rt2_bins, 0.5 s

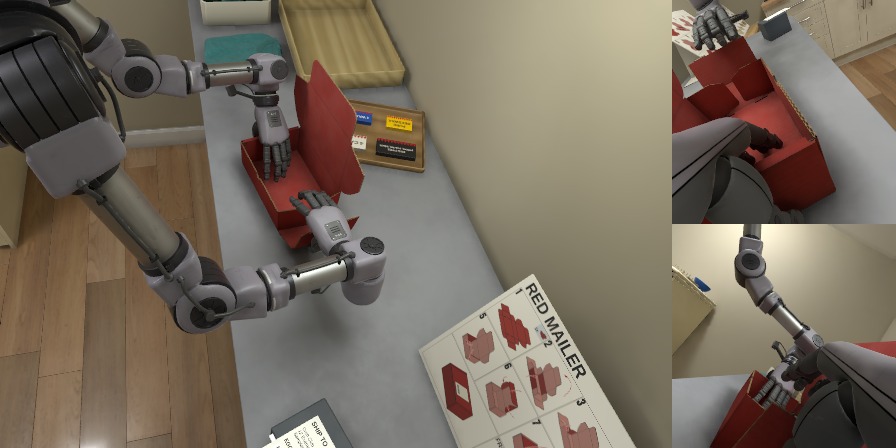R 423 -202 94, 7 67 -74, 7 73 68, 96, tips 15 -12 123, 26 105 124, 5 106 125, -16 107 122, -39 99 105. L 467 82 16, -17 6 -98, 9 99 5, 78, tips 14 -29 124, 27 -117 119, 5 -127 120, -17 -120 117, -39 -98 105. Base. Camera 27 -720 986, 41 44 -80, 83 -55 12

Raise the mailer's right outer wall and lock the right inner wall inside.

0 128 128 127 132 127 128 0 128 128 128 128 128 128 128 128 128 128 128 128 128 128 128 128 128 128 128 128 128 49 128 128 128 128 128 128 128 126 127 128 127 127 128 128 128 128 128 128
